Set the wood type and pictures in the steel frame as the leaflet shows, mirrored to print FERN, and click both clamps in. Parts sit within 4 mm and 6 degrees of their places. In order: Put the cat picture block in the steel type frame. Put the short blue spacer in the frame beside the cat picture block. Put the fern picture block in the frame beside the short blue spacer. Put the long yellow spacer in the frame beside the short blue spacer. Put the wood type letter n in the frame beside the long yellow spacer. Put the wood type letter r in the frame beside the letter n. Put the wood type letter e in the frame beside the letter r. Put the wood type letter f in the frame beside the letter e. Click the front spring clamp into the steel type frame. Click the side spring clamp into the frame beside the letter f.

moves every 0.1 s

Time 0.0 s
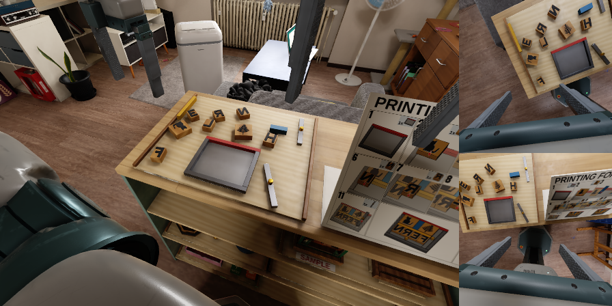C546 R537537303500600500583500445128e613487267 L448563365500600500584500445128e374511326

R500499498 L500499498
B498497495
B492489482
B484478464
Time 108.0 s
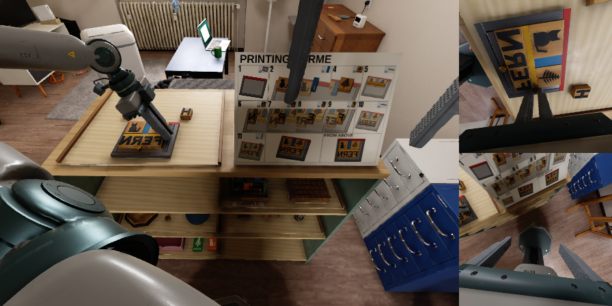C546 R537538304500600500583500445128e612487270 L454611376539592501500499600012e366524323

L500503498
L500499498
L501497498
hold
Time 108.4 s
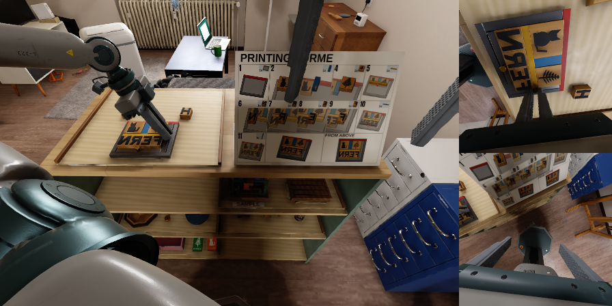C546 R537537303500600500583500445128e612487268 L455610374538593500500500600012e367523321

hold
hold
hold
L500498499
L500497499
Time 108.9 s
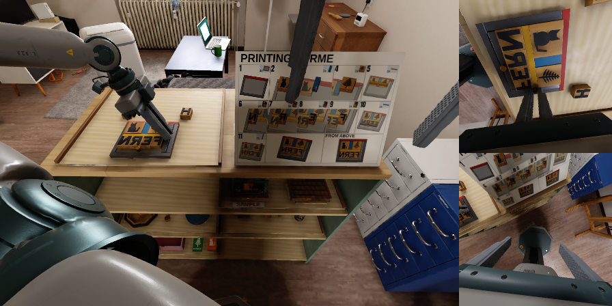C546 R537537303500600500583500445128e613487267 L455610374538593500500500600012e367523321

hold
hold
hold
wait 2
L501499498500500503500
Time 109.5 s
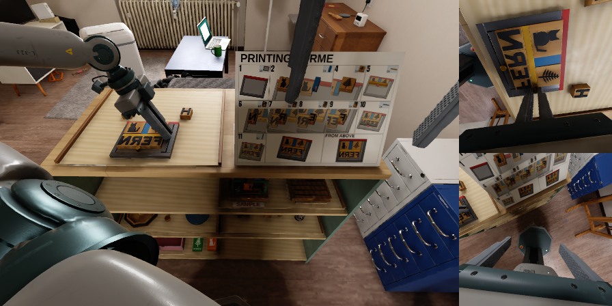C546 R537537303500600500583500445128e613487267 L455610374538593500500500600012e367522321

L501500498500500506500
L502501499500500509500
L502502499500500509500
hold
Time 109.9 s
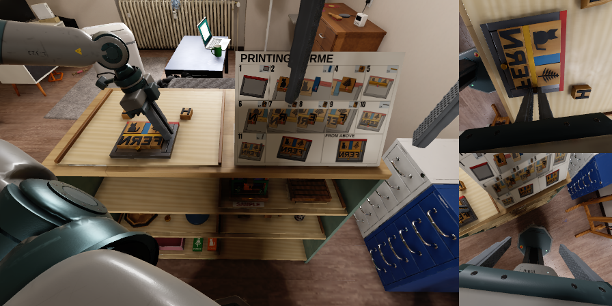C546 R537537303500600500583500445128e613487267 L455611374529596500500500600012e368525325

L501500499500500503510
L501499499500500501508
hold
hold
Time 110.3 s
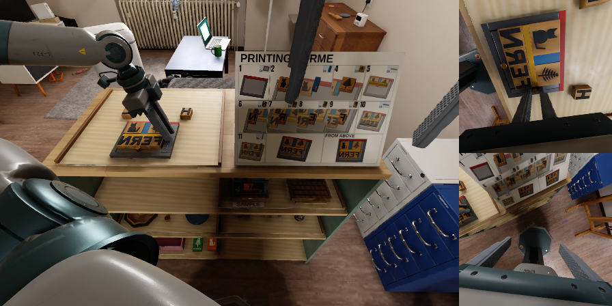C546 R537537303500600500583500445128e612487268 L455611374527596500500500600020e369526327

hold
L500499498500500503500
L500498498501500507500
L500499497501501511500
L499500498501501511500
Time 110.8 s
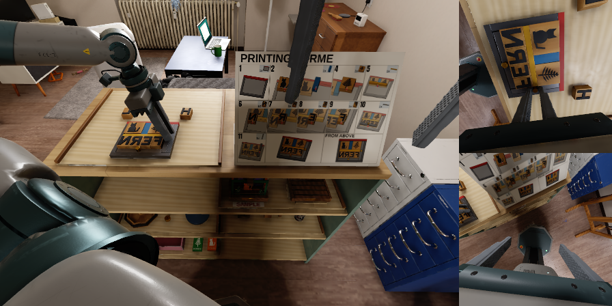C546 R537537303500600500583500445128e613487268 L455611374521598500500500600020e370529330

L499501499500500508500
hold
hold
hold
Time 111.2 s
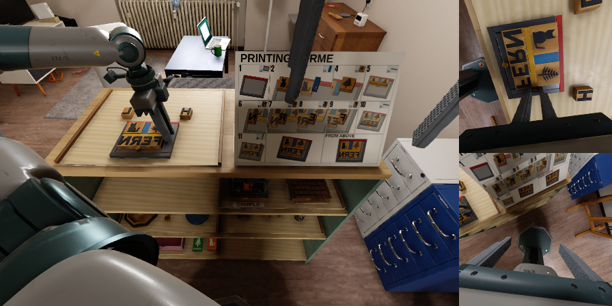C546 R537537303500600500583500445128e612487267 L455611374514599500500500600020e371534333

hold
hold
hold
L500499499500500500488
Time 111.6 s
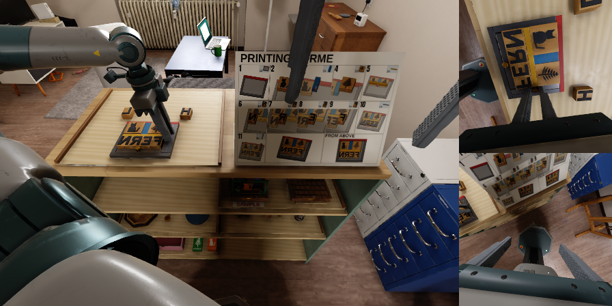C546 R537537303500600500583500445128e612487267 L455611374514599500500500600017e371534333

hold
hold
hold
L500500498501500500496
L500503498
